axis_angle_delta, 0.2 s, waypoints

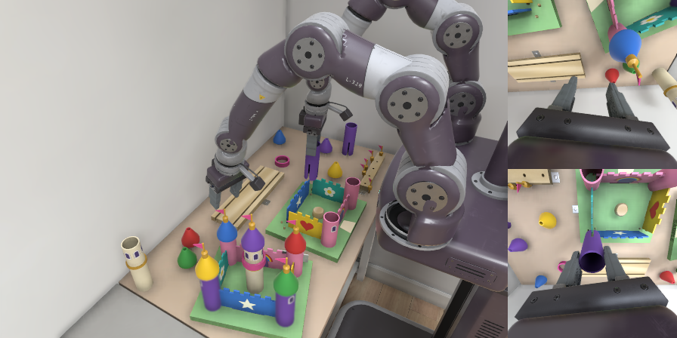R 393 -112 198, 1 0 -100, -19 98 0, 42. L 508 194 181, 25 -9 -96, 31 95 -1, 55. Base. Camera 62 745 784, 44 -68 -59, -85 -52 -3

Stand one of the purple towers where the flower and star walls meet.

right position: 0.0 0.0 0.0; rotation: -0.29 0.49 -0.82 0.1; gripper: 4.0
left position: 3.5 4.4 0.6; rotation: -0.02 -0.43 0.90 8.3
base: 0.0 0.0 0.0
